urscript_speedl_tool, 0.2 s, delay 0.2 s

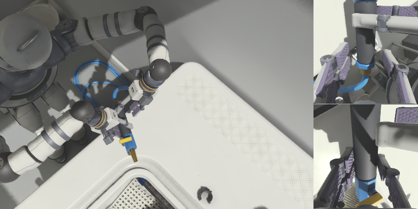R -69 1078 406, 48 87 11, 82 -49 30, 37. L -59 1048 468, -48 85 -21, -81 -52 -26, 56. Camera 1960, 4 90 42, 100 -5 0

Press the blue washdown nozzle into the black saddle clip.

speedl(in_tool([0.099, -0.083, -0.012, 0.23, -0.33, 0.64]), a=5) # right
rq_move(198) # right
speedl(in_tool([-0.014, 0.005, -0.041, -0.05, -0.03, -0.05]), a=5) # left
rq_move(95) # left
